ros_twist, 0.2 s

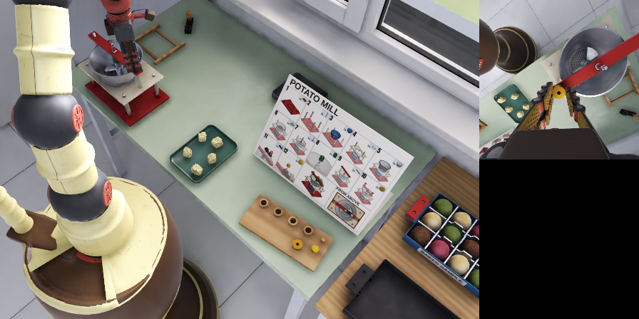R 544 164 235, 0 1 -100, 82 57 0, 27. Base. Camera -286 -475 1254, 50 18 -85, 33 -94 0

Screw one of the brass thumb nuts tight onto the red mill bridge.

twist: {linear: {x: 0.000, y: 0.000, z: -0.013}, angular: {x: -0.05, y: 0.02, z: -1.61}}
gripper: {position: 0.017}
cmd_vel: {linear: {x: 0.000, y: 0.000}, angular: {z: 0.00}}
